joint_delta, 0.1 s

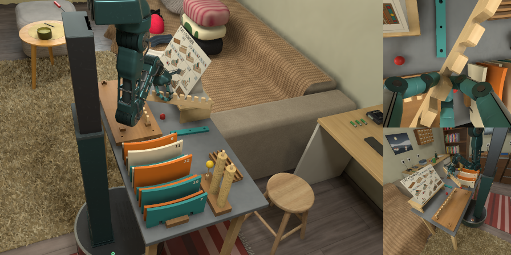R joints -49 -14 146 -8 -91 160, 284 171 995, 25 -22 -94, -51 -86 6, 5, tips 0 -20 151, 5 3 152, -6 3 152. Torso joints 777. Base. Camera -171 -1108 2014, 32 68 -66, 93 -34 11

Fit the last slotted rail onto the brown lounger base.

R342493521464474546508t500520490i474485480m524486480 B500500500
